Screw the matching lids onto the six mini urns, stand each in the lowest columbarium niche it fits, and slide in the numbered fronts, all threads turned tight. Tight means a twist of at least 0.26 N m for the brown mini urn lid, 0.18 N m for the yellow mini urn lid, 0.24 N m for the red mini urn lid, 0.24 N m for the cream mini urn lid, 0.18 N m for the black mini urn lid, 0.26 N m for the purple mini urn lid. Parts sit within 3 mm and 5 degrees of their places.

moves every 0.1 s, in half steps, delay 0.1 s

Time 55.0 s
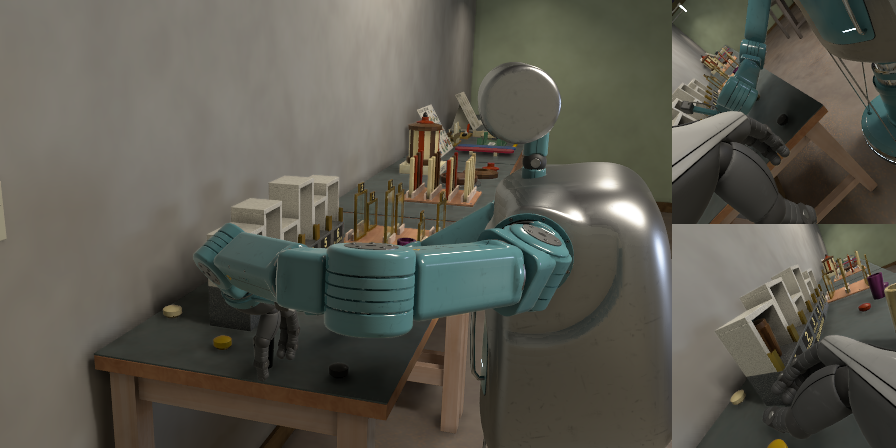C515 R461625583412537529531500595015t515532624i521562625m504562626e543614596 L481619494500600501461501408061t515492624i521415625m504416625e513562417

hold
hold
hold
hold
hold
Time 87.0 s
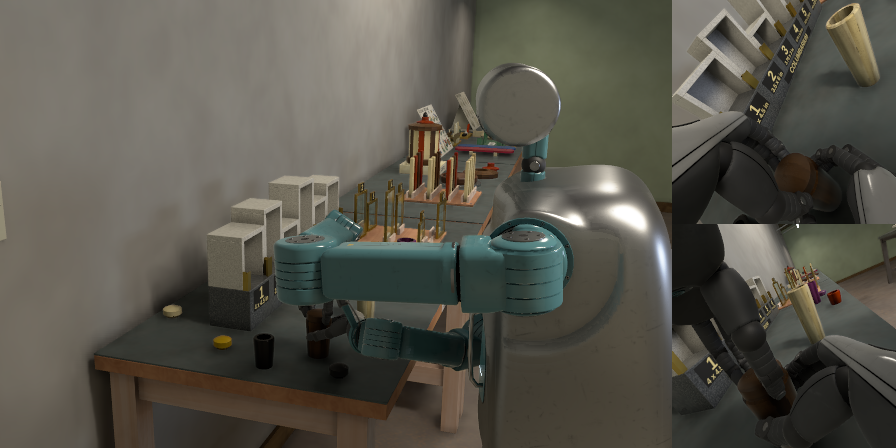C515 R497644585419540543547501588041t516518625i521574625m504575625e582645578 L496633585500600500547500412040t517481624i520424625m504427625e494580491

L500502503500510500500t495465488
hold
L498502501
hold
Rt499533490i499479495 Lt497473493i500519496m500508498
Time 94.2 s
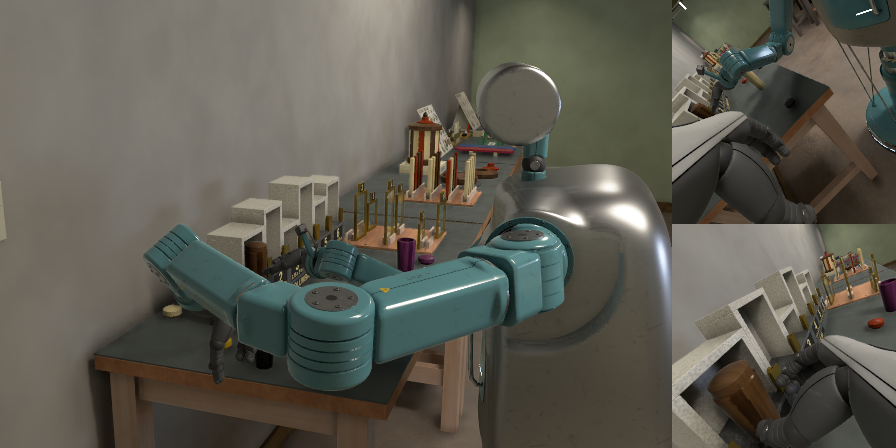C515 R470623625412539528531501595035t515521625i521571625m504571625e567633608 L466619495500600500461500408061t515491624i521415625m504415625e504577425

R494518502t500510500i500495500m500495500
R496516501501500502500t500504500i500495500m500495500
R496514501501500502500t500505500i500497500m500496500
R492508503501500502500t500503499m500498500
R489502506t500502500m500498500
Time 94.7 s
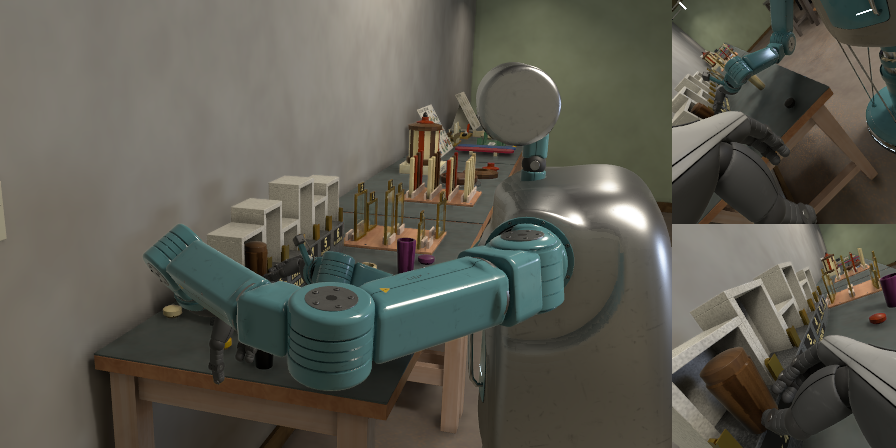C515 R469627625412538529531500595018t515530625i521563625m504563626e568634607 L466619495500600500461500408061t515491624i521415625m504415625e504577425

R483498511t500501500
R477500513
R475500514e482486506
R477500513
R481500512
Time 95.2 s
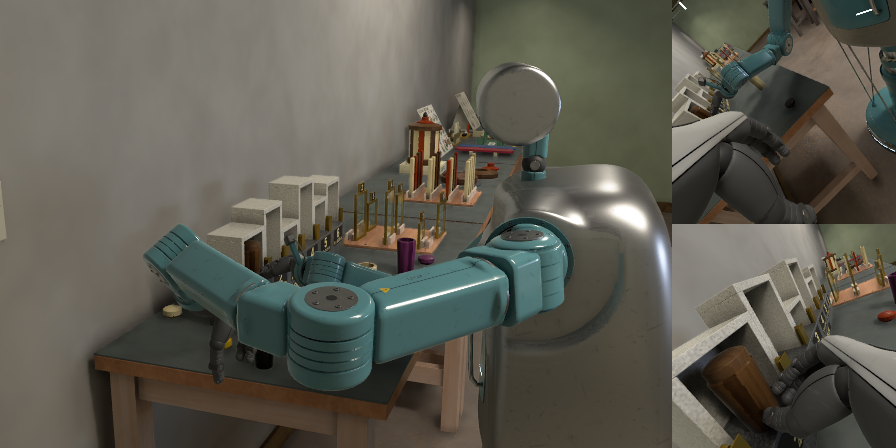C515 R463627629412538529531500595015t515531625i521562625m504562626e564631608 L466619495500600500461500408061t515491624i521415625m504415625e504577425

R486500508
hold
hold
hold
R496500501
R488500501
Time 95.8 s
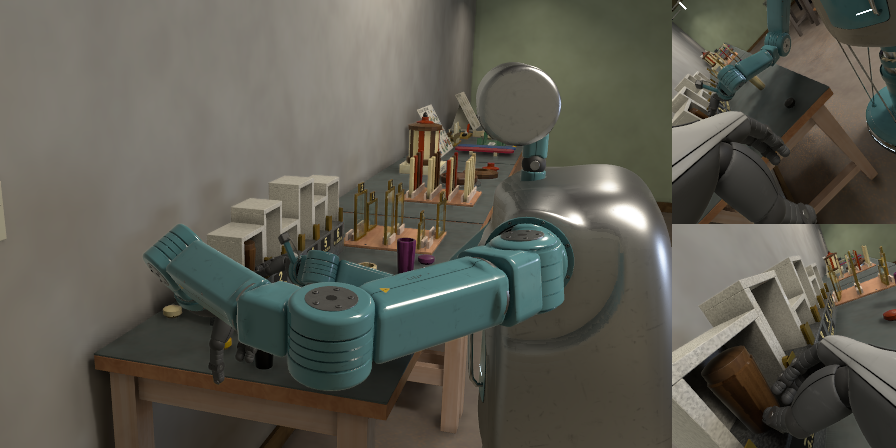C515 R461627630412538529531500595015t515532625i521562625m504562626e562630607 L466619495500600500461500408061t515491624i521415625m504415625e504577425

R487500503
R487500503
hold
hold
hold
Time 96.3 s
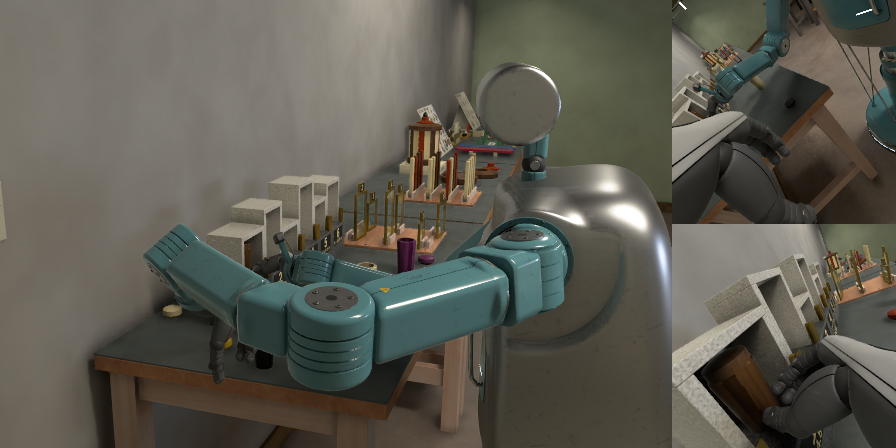C515 R458627630412538529531500595015t515532625i521562625m504562626e560629607 L466619495500600500461500408061t515491624i521415625m504415625e504577425

R506500498 L506504511500496500500t500497500i500503500m500503500
R514498495 L514508525500490500500t500496500i500502500m500501500
R527496492 L530516545500480500500t500491500i500505500m500503500
R540492487 L541522564500472500500t500498500i500501500m500501500
R555490486e537518512 L550528578500468500500t500494500i500505500m500503500
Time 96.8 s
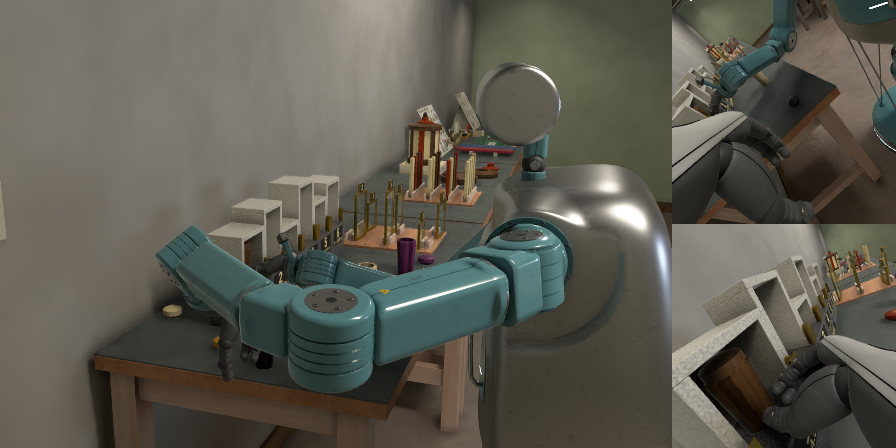C515 R461627629412538529531500595015t515532625i521562625m504562626e562631607 L469620500500600500468500405055t515487624i521418625m504417625e504577425

R563484487e541518517 L553530583500466500500t500503500i500499500m500501500
R563476500e540514520 L554530584500464500500
R560470512e538508524 L554528584503464500500
R557464525e536502530 L554528587503464500500
R554460531 L556530586502464499500
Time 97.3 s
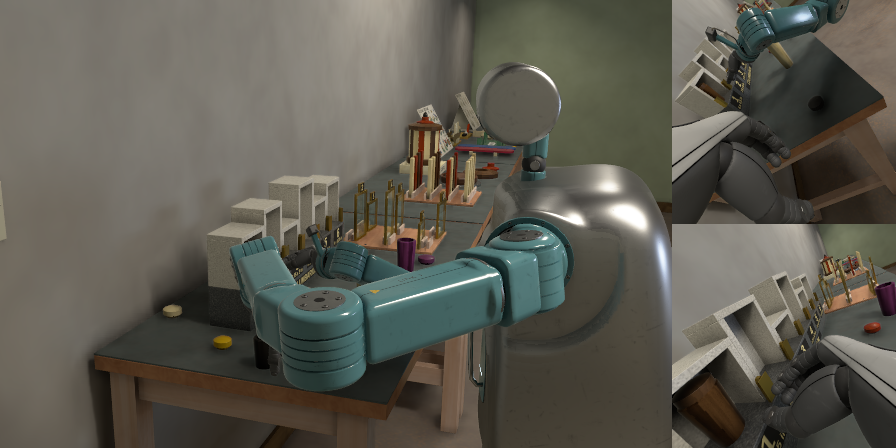C515 R478620629412538529531500595015t515532625i521562625m504562626e575635613 L484629524500600499501499400054t515488624i521419625m504419625e500580432

R553458533 L553530585500464500500
R553458533 L553530585500464500500
R553460533 L553530585500462500500
R550462532e528490534 L552530584503462500500
R543466527e524488532 L549528581503466500500
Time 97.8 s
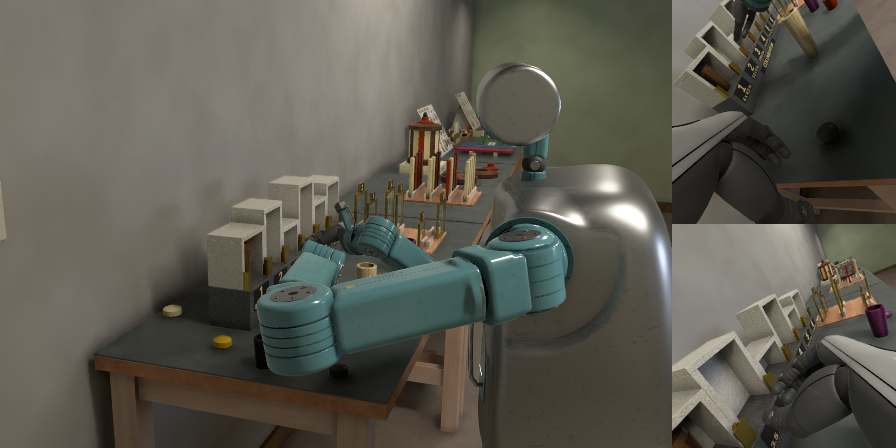C515 R491610636412538528531500595015t515532625i521562625m504562626e581634620 L497636544500600499530499405054t515488624i521418625m504419625e494585449

R534470522 L546526573500470500500
R525480516 L533518553500476500500
R514490509 L520512533501484502500
R506494505 L508506514
R501498502 L504502505
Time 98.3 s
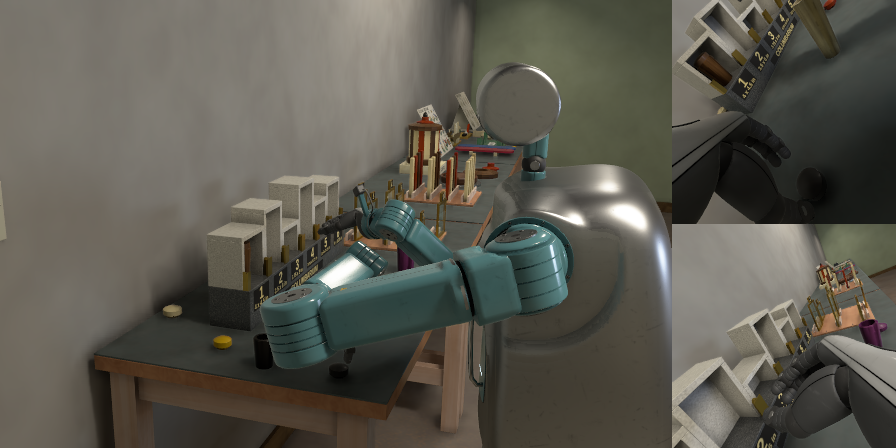C515 R499604642412538529531500595015t515532625i521562625m504562626e586632625 L507642561500600500553500415054t515488624i521418625m504419625e494594471

hold
hold
hold
L499510498t500499500i500501500m500501500e499498498
L499520498t500495500i500503500
L499532498t500498500i500502500m500502500
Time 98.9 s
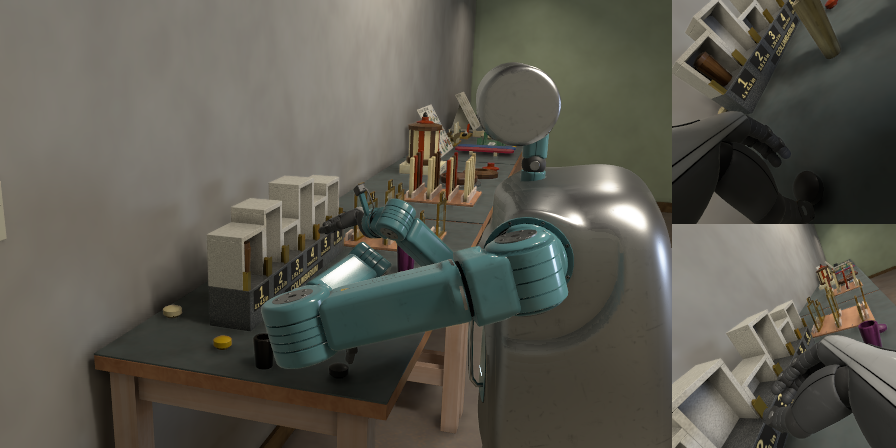C515 R500604642412538529531500595015t515532625i521562625m504562626e586632625 L507644561500600500553500415053t515488624i521419625m504419625e494594471

L502538499t500497500i500502500m500501500
L502536499t500492499i500506499m500503500
L500526500t500499500i500501500m500500501
L500514500t500494500i500504500m500503500
Lt500503500i500499500m500501500
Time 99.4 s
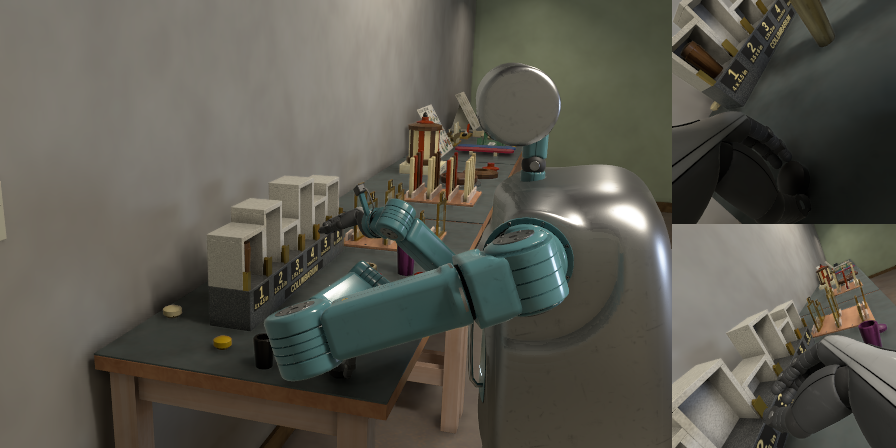C515 R499604642412538529531500595015t515532625i521562625m504562626e586632625 L507652561500600500553500415044t515481624i521423625m504421626e495599471

hold
hold
Rt500495500i500505500m500506500 Lt500496500i500504500m500505500
Rt500489500i500511500m500511500 L500500500500498500500
R500500500500498500500t500485500i500515500m500516500 Li500504500m500505500
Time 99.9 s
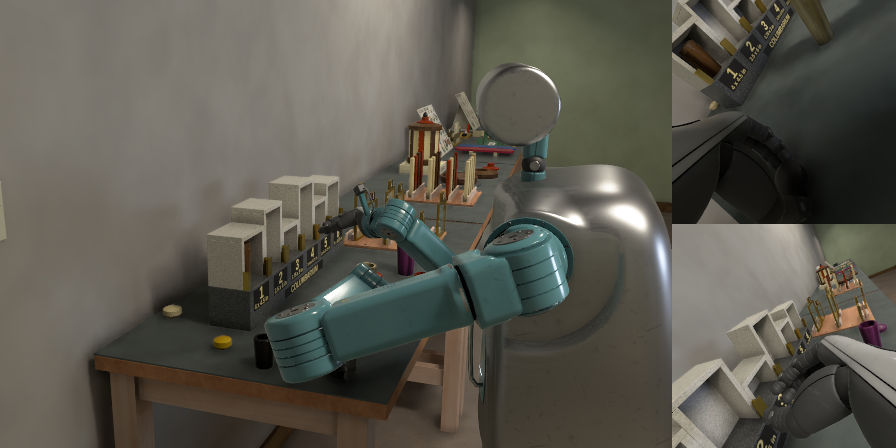C515 R499604642412538529531500595020t515529625i521565625m504565625e586632625 L507652561500600500553500415041t515481624i521425625m504425625e495599471

Rt500482500i500517500m500517500 Lt500496500i500504500m500505500
Ri500512500 Li500504500m500505500
R499500498 L500498500t500501500i500501500m500505500
R497506490 L500484500t500499500m500501500
R495514476500498500500 L499468498t500491498i500504499m500501499
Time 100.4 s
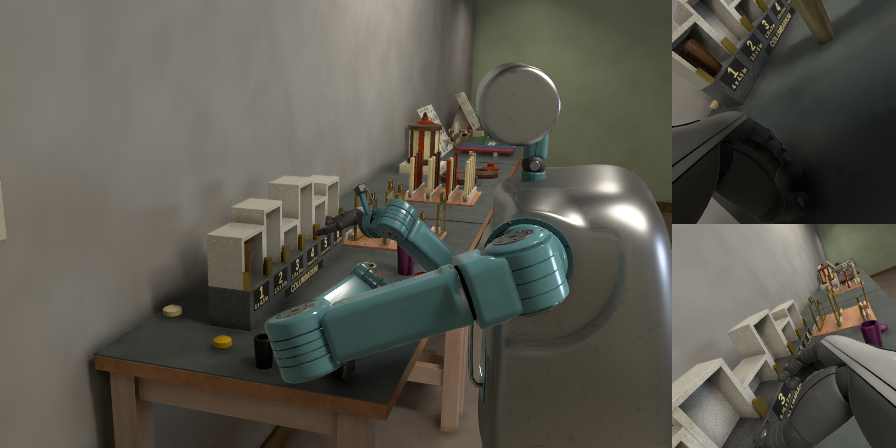C515 R499604642412538528530500595059t515510625i521584625m504584626e586632625 L507651561500600500553500415034t515480624i521429625m504431626e495598471

R488526454500492500500 L495454484500502500500t501487498i500506499m500502499
R483536435500488500500e505516476 L488448464t500491498i500505499e488462461
R480544422500484500500e507518472 L477454434t501491499i500506499e489460430
R478548416500484500500e506520468 L470464412m500504499e499466403
R476550413500482500500e502522463 L463468400t501490499i499508499m500505499e509468387
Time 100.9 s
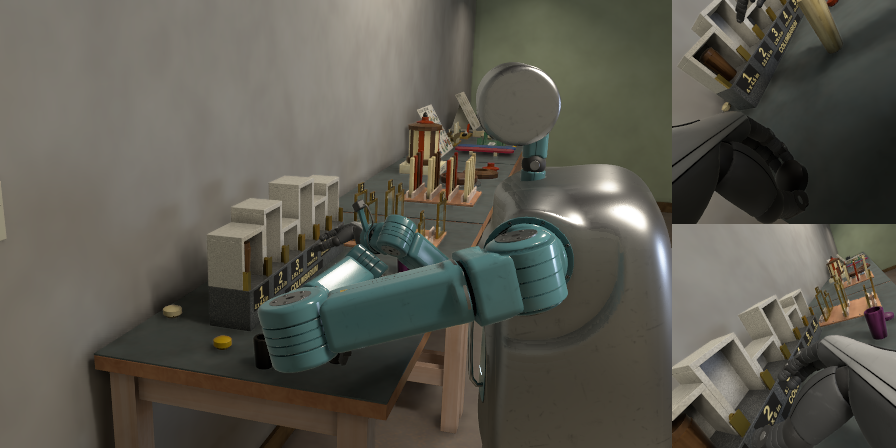C515 R496613626409538519521500598059t515509625i521584625m504584626e587637618 L504640551500600500553500415032t515477624i521429625m504430625e493590457

R476550413500482500500e502520463 L462466398t501488497i499509498e520464384
R477550414500482500500e500518464 L462464398499500498500t501486497i499509498e531462386
R477550414500484500500e499516466 L462462401t501485496i500510497m501505498e540462388
R477550414500484500500e498514464 L459464400e550464394
R477550414500482500500e498514464 L457464402e559466402
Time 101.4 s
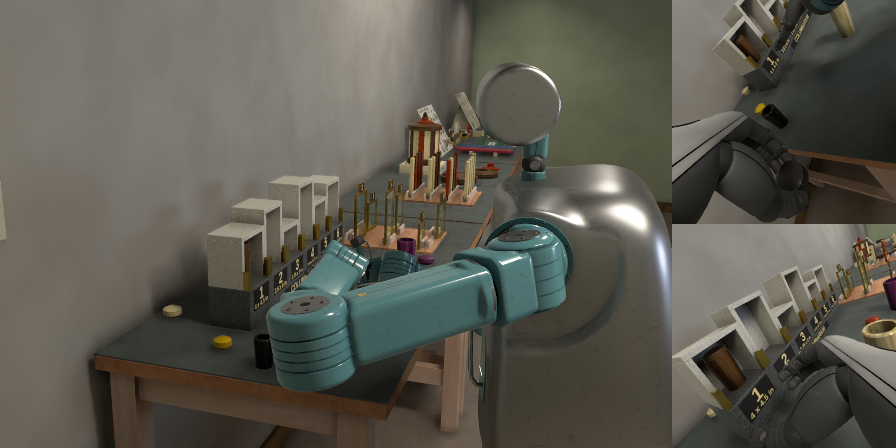C515 R490626603407538506506500600059t515509625i521584625m504584626e587641608 L494630524500600500553500415031t515477624i521430625m504431625e503580427

R477550414500482500500e496512465 L459462400t501487497i499508498e565468410
R477548414500482500500e493510465 L460462402t501486497i499509499
R478546419500484500500e492508466 L460466405t501490498i499506499m500503499
R480542427499486498500e493506470 L463470412t501489498i499507499
R485532448499488498500e494504479 L472478433t501487497i499508498m500504499
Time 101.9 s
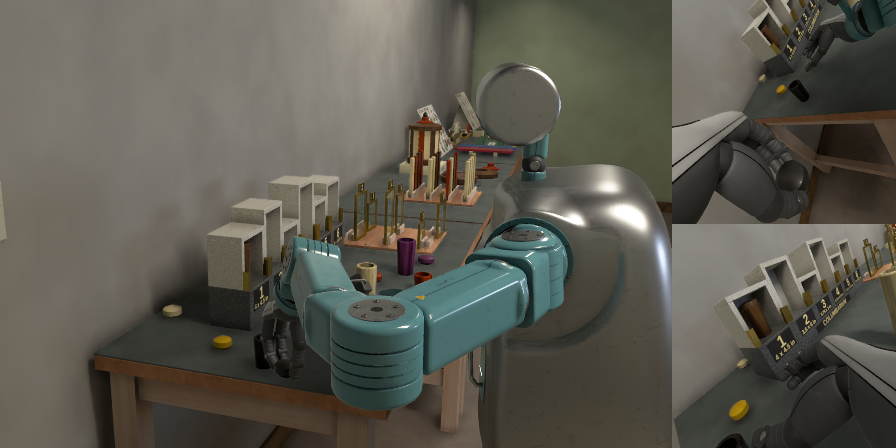C515 R484639580408537492491499600059t515509625i521584625m504584626e585644599 L484621498500600500553500415031t515477624i521430625m504431625e521574407

R492520466500492500500e496502488 L483486458t501485497i500510498m500505499
R496510485 L491494479t501487497i500508498m500504499
Lt500490498i500507498m500503499
hold
hold
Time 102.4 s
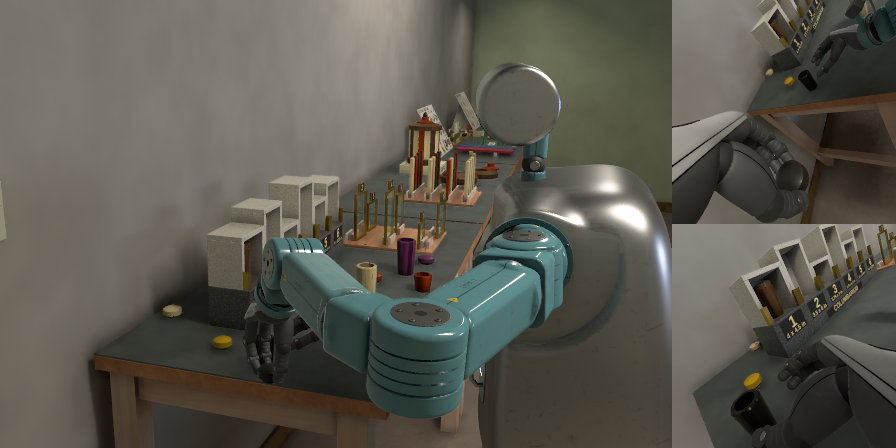C515 R482642573408538488487500599059t515509625i521584625m504584626e584644597 L481618490500600500553500415031t515477624i521430625m504431625e525573404

Lt501490498
R497500500t500504500i500497500m500497500
R489506499i500498500m500499500
R476512498t500509499i500495499m500497499
R462518496t500501500i500499500m500499500
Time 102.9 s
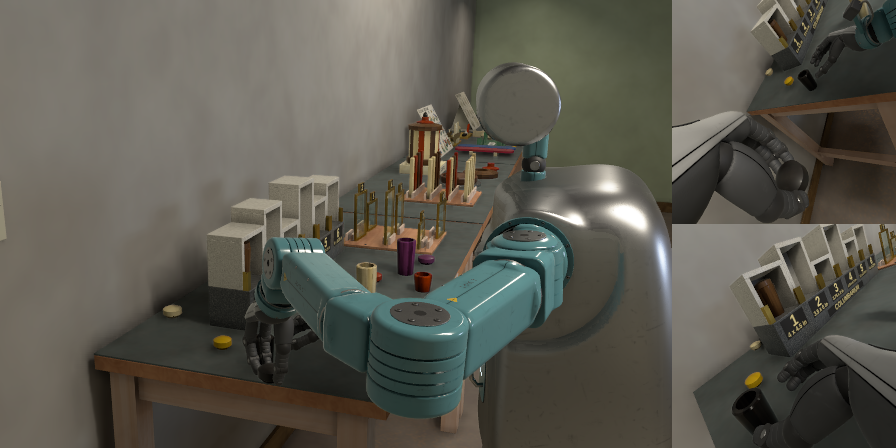C515 R480643573408538488487500599053t515514625i521581625m504582625e583644596 L481618490500600500553500415031t515477624i521430625m504431625e525573404

R455520494498498501500t500505500i500496500m500497500
R461520495t500499500i500499500
R470514497
R483508498i500501500
hold
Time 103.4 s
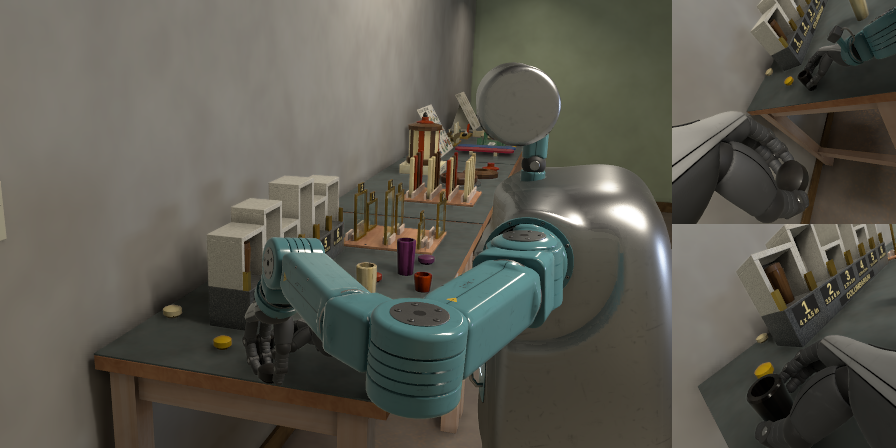C515 R471648572408537487486500599049t515515624i521579625m504579625e577643593 L481618490500600500553500415031t515477624i521430625m504431625e524573404

hold
hold
Rt500505500i500495500m500495500
hold
Ri500495500m500495500
Rt500504500i500496500m500495500
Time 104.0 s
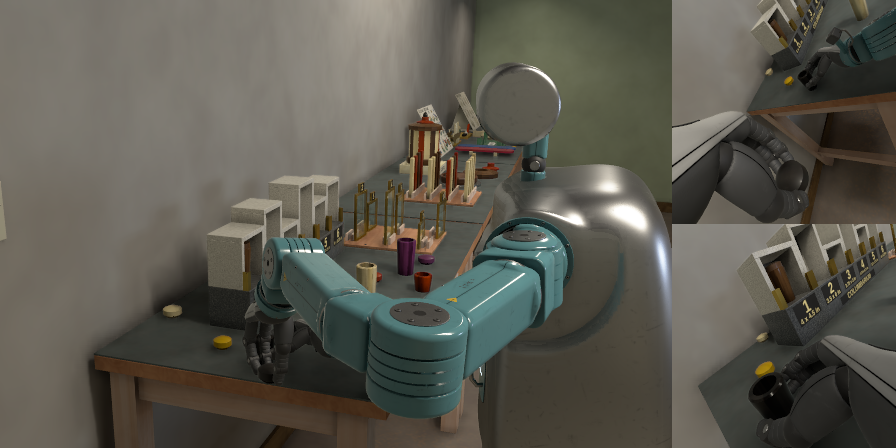C515 R471648572408537487486500599040t516519624i521575625m504574625e577642593 L481618490500600500553500415031t515477624i521430625m504431625e524573404

Ri500496500m500495500
R500498500t500504500i500496500m500495500
R500488500t500499500i500496500m500500499
R500472500t500501500i499500500m500499500e491496504
R500446500t500508498i500497499m500497499e484492505
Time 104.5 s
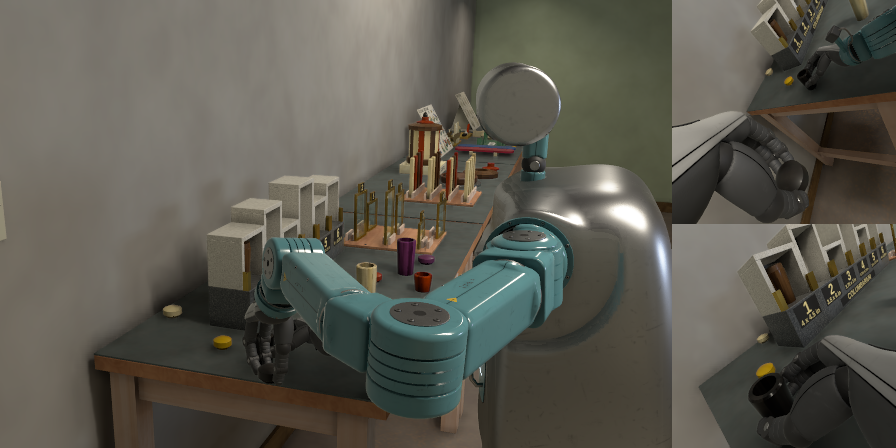C515 R471645572408537487486500599037t515519625i521570625m504571625e576642593 L481618490500600500553500415031t515477624i521430625m504431625e524573404

R500426500t501515497i500494498m500495499e478490501
R500408500t501517496i500491498m500494498e470488497
R500402500t501515497e464484495
R500404500t501515497i500491498m500493498e461482492
R500414500e463480491
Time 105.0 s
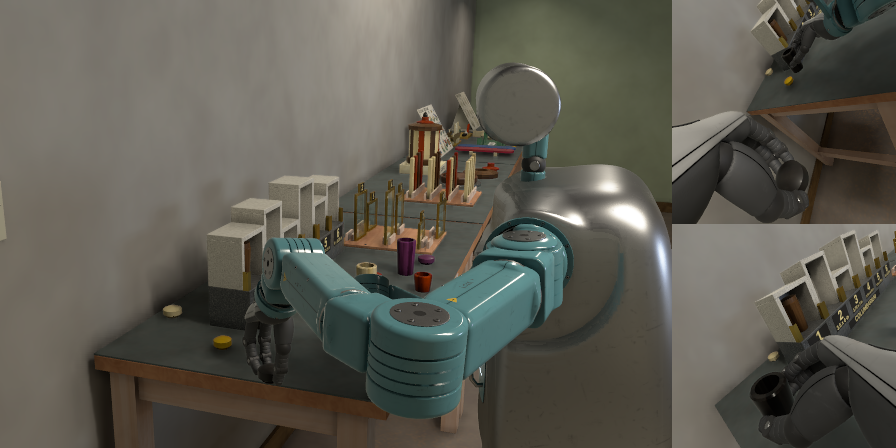C515 R471622572408537487486500599033t515522624i521570625m504570625e569639593 L481618490500600500553500415031t515477624i521430625m504431625e524573404

R502438499m500494498e470484493
R500460500
R500482500
hold
hold
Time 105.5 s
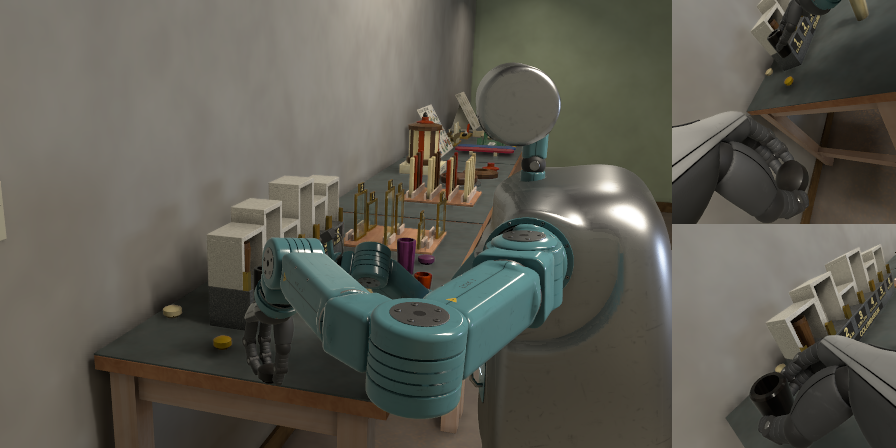C515 R471612572408537487486500599033t515522624i521570625m504570625e564636592 L481618490500600500553500415031t515477624i521430625m504431625e524573404

hold
B500499500
B500494500
B500485500
B500475500
B500465500
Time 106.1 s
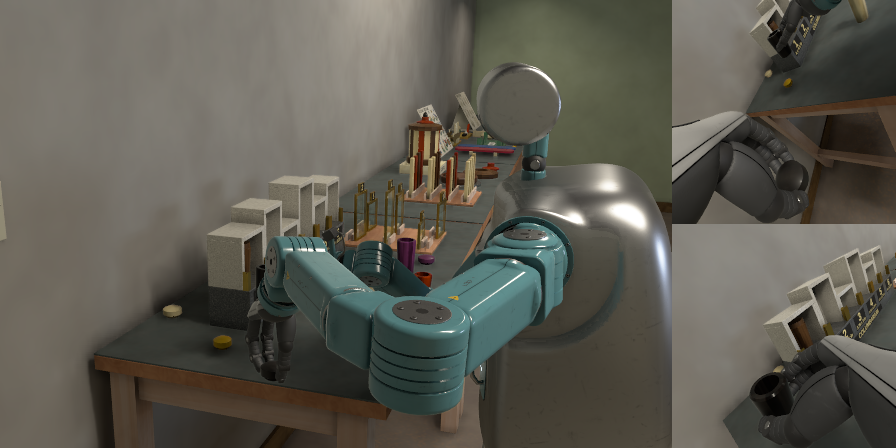C515 R472612576408537487486500599033t515522624i521570625m504570625e565636595 L482618494500600500553500415031t515477624i521430625m504431625e525573407

B500457500
B500449500
B500443500
B501438500
B501435499
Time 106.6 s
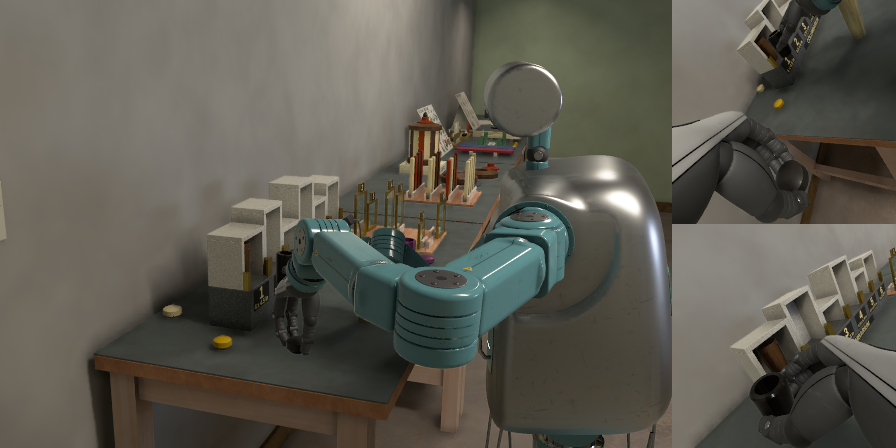C515 R482612605408537487486500599033t515522624i521570625m504570625e575636625 L492618523500600500553500415031t515477624i521430625m504431625e535573438

B500434499
B500434500
B500435500
B500439500
B500444500
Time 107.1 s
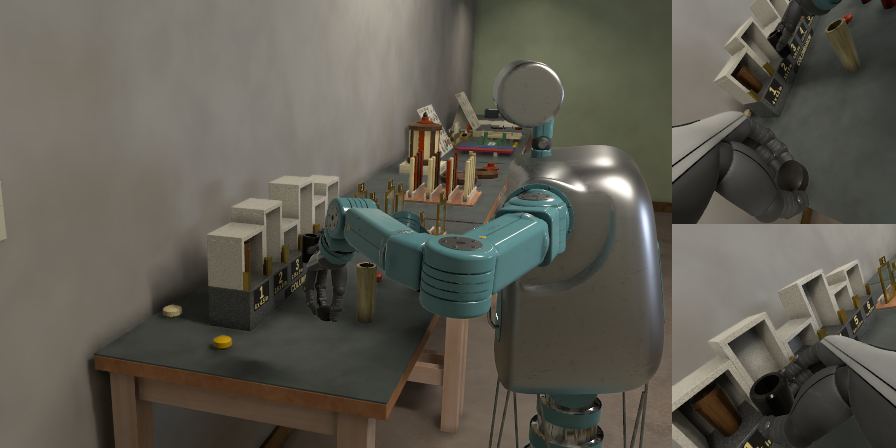C515 R493612640408537487486500599033t515522624i521570625m504570625e586636659 L503618558500600500552499415031t515477624i521430625m504431625e546573472

B500450500
L499500498 B500458500
B500467500
B500476500
B500486500
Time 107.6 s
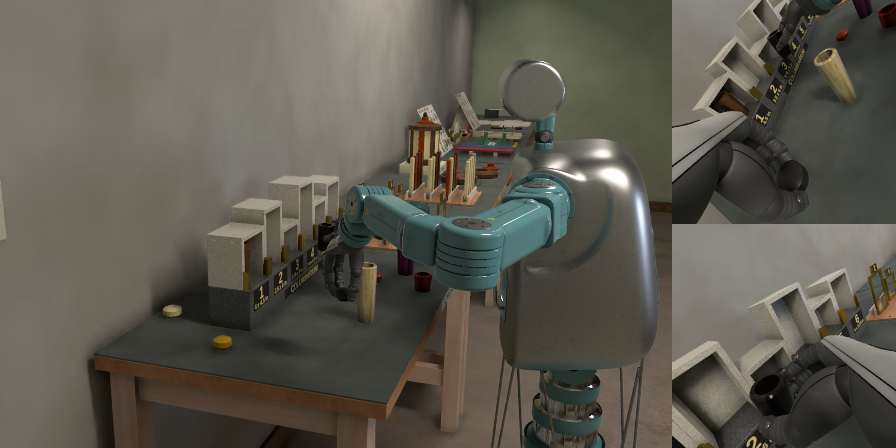C515 R500612659408537487486500599033t515522624i521570625m504570625e592636678 L509618578500600500552499415031t515477624i521430625m504431625e552573490

hold
hold
R501504484500498500500 B500500500
R501508469500494500500
R502510440500490500500
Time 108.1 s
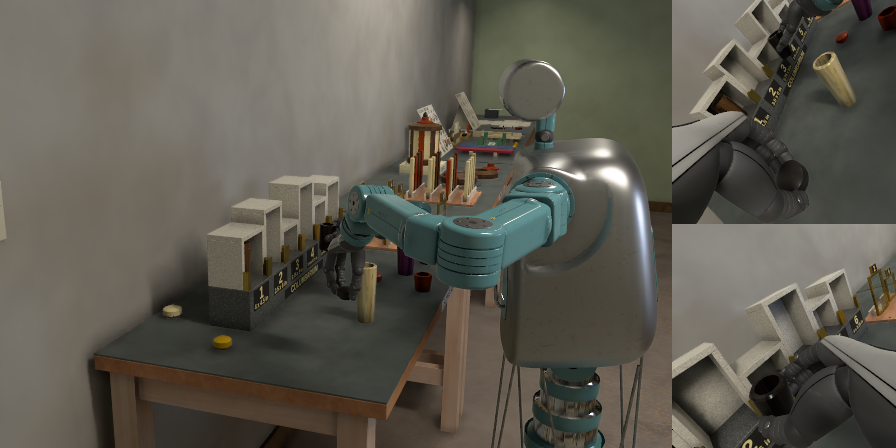C515 R501613658408537485484500599033t515522624i521570625m504570625e594637680 L510618580500600500552500415031t515477624i521430625m504431625e553573494

R500510414500486500500e485494477
R497508397500484500500e464478490
R493504392500482500500e448462495
R490502389500482500500e440454488 L498500504500496500500
R490502389500482500500e440450481 L496502505500488500500
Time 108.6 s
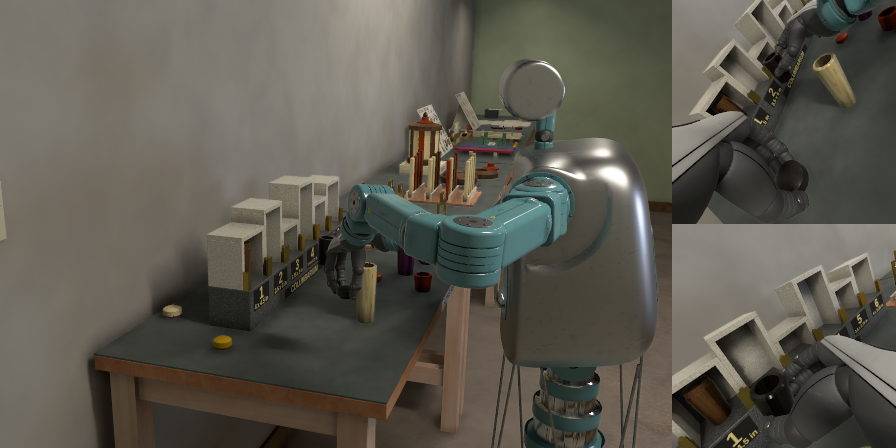C515 R500615632411537473470500596033t515522624i521570625m504570625e584630675 L510618580500600500553500415031t515477624i521430625m504431625e553573494

R493512392499482498500e446450476 L490502510500478500500
R498524396499482498500e455452474 L488502514500472500500
R504542404500482500500e468462474 L488504517500466500500
R511560416500482500500e489488473 L488506517500462500500
R521580436500482497500e513516480 L488506517501462502500
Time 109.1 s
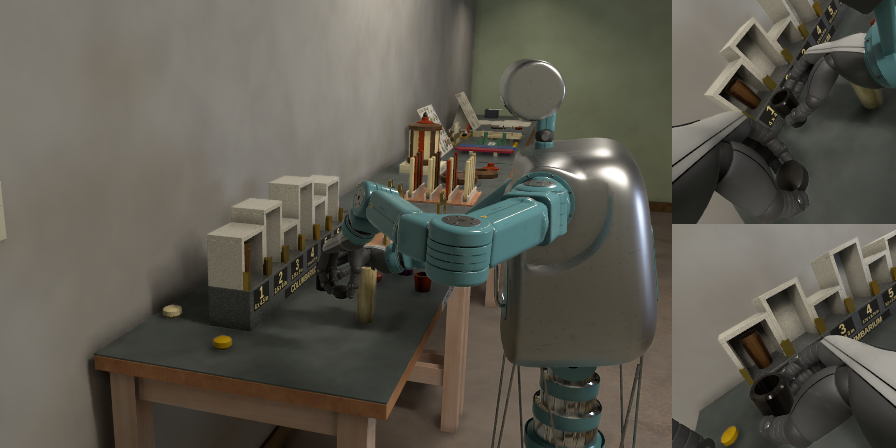C515 R501624605416536459456500590033t515522624i521570625m504570625e575620668 L507619583501600500574499433031t515477624i521430625m504431625e548574498

R530592454500484497500 L489504516501462502500t502489498i499508499m501504499
R531592471500488500500e544546492 L491504514500462500500
R527586482500490500500e545542496 L493504513500462500500
R517564492e533530497 L497506512500462500500t501489498i499507498
R506538498e520518497 L499506511498462501500
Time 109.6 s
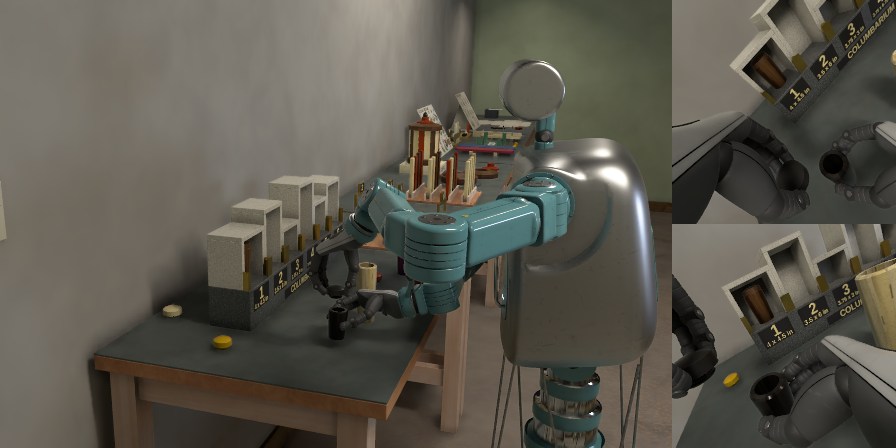C515 R508645597421537451447500585033t515522624i521570625m504570625e584630665 L505621587500600500592500462031t516477624i521430626m504431625e541575505

R502518499 L499506508498462501500
L499506508500462500500
L502506509500462500500
L502506509500462500500
L502506509500462500500
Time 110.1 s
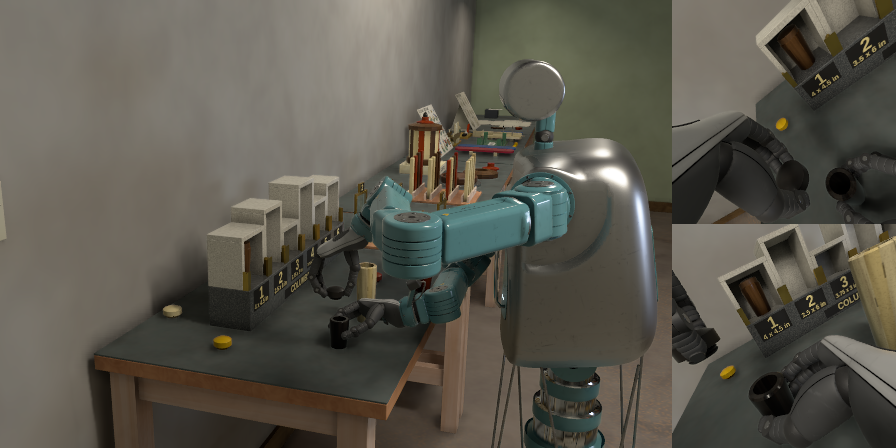C515 R508648597421537451447500585033t516522624i522570625m504570625e585631665 L505622590500600500600500496031t516477624i521430625m504431625e533577515

L500506507500462500500
L503506508500462500500e476500544
L503506508500462500500t500489498m500503499e478498547
L503504508500462500500e479488549
L505506506499462498500e480478546
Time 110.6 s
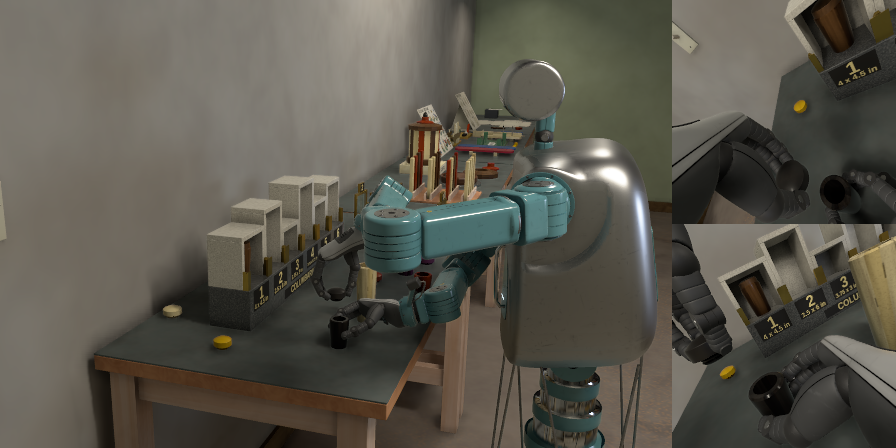C515 R508648597421537451447500585033t516522624i522570625m504570625e585631665 L505624592500600501595500530031t516477624i521430625m504431625e527576526

L505506506500462500500e482470546
L503504508500462500500e485466547
L505504506500462500500e487464543
L505506506500462500500e490466546
L503504508500462500500e491466544
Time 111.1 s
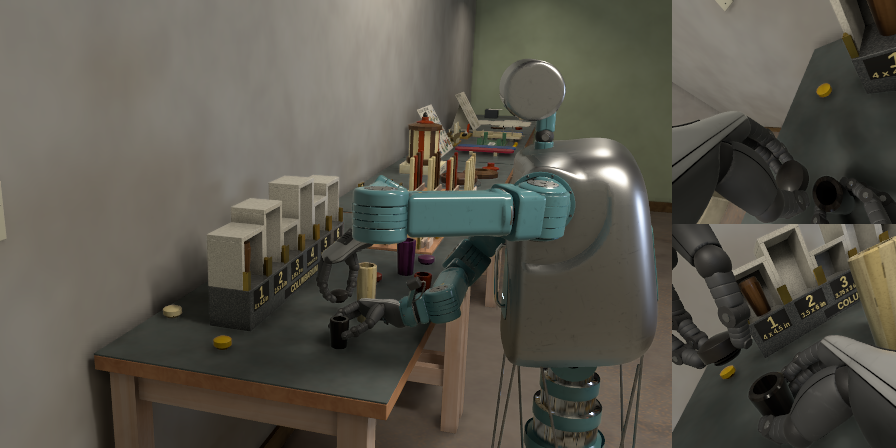C515 R508648597421537451447500585033t516522624i522570625m504570625e585631665 L507625593500600500579500561031t516477624i521430625m504431625e523568537

L502504509500462500500e494462545
L502504509500462500500e496464541
L502504509500464500500e498468544
L500510507500468500500t499489498e499476538
L500516507500472500500e500480533
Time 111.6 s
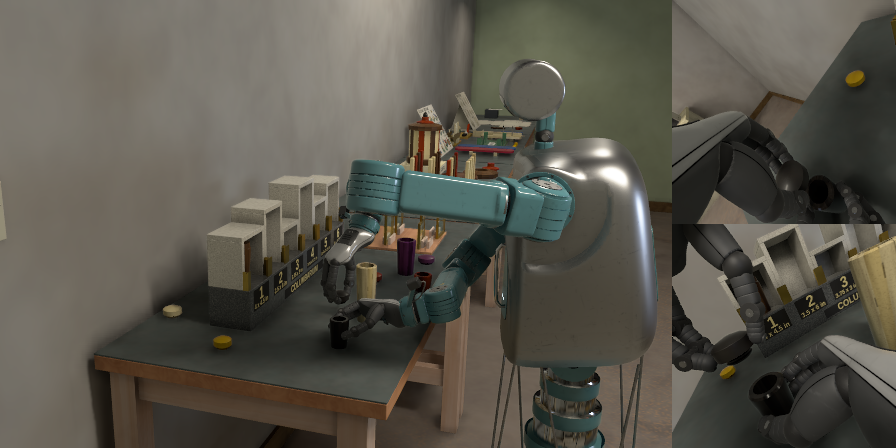C515 R508648597421537451447500585033t516522624i522570625m504570625e585631665 L507627595500600500554500584031t515477624i521430625m504431625e521559548

L501524504500482500500e499490526
L501526502500492500500e499498516
L500518500
Lt501489498
hold
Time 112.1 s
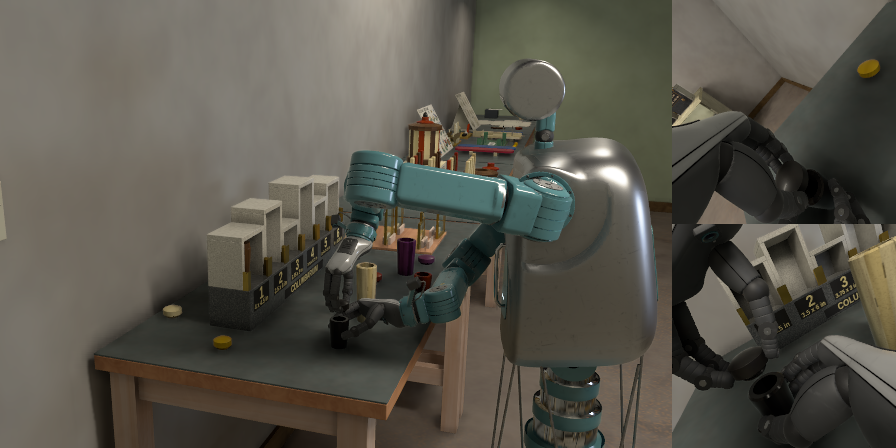C515 R508648597421537451447500585033t516522624i522570625m504570625e585631665 L507632596500600500547500588031t514477624i521430625m504431625e521559552

hold
L498506501
R500500500502498499500 L498514501
R500500500503498498500 L498518501499500498500
R500502500503500498500t499515497i499491498m501494498 L498518501
L498516501
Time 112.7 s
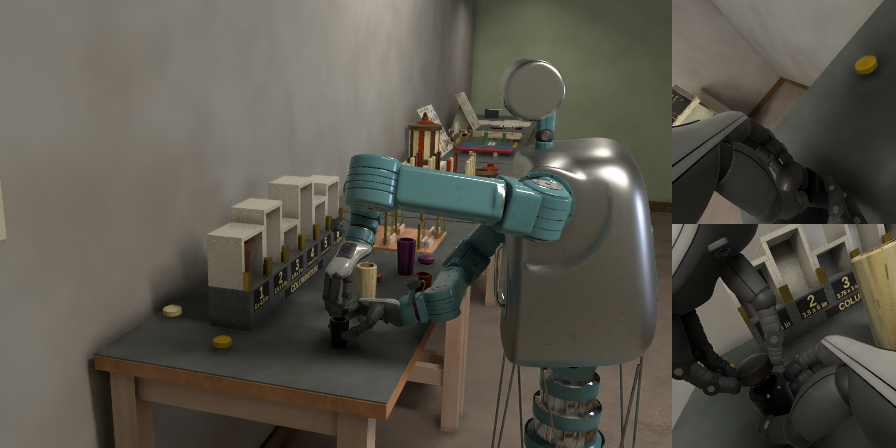C515 R508648597422539451447499585033t516522624i522570625m504570625e585630665 L507634596500600500547500588031t514477624i521430625m504431625e521560552

L498514501
L500510500
L500506500502504499500
L500504500502524499500t502488498m501504499
L500504500500548500500t502487497i500508499
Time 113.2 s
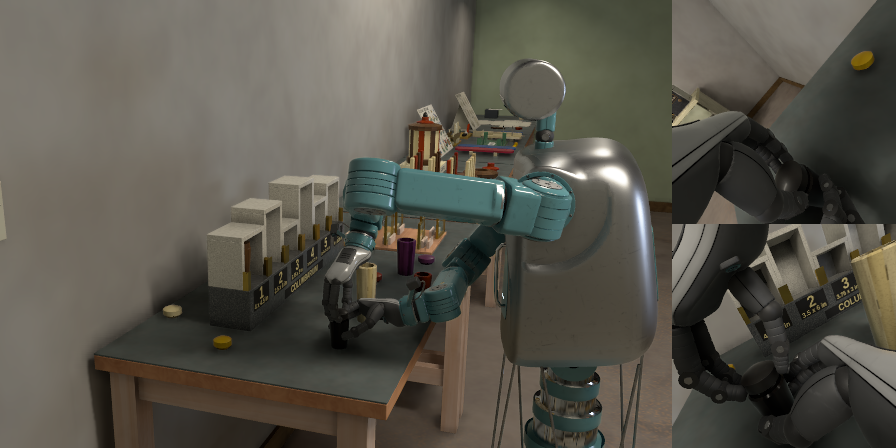C515 R508648597422539452447499585033t516522624i521570625m505570625e585630665 L507637596501600500553500585031t515477624i520430625m504431625e521561552

L501504502500574500500t502485496i500509498m500505498e506482465
L501504502500592500500t501484496
R500500500 L503504500502600499500i500510498
L503504500502600499500e521484419
L503504500502602499500e528506405
